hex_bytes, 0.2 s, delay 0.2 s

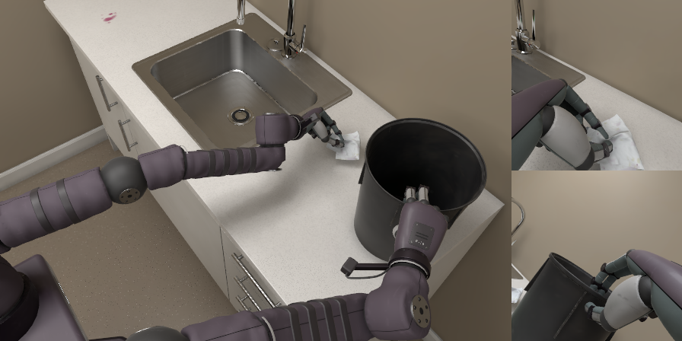R 291 748 468, 28 68 68, 28 -73 62, 5, tips 15 37 139, 24 58 140, 6 55 140, -9 34 61, -22 34 55. L 230 951 829, 76 64 -11, -14 0 -99, 0, tips 16 -23 139, 17 -36 138, 7 -35 69, -9 -34 60, -23 -34 54. Camera 1000, 0 80 60, 100 0 0

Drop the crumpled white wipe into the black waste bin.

800800800800800800FFF80080080080080080080080080080080080080080080080C7FC7FA800800800FFF8008008008008008008017F17F28007F37F3800800800
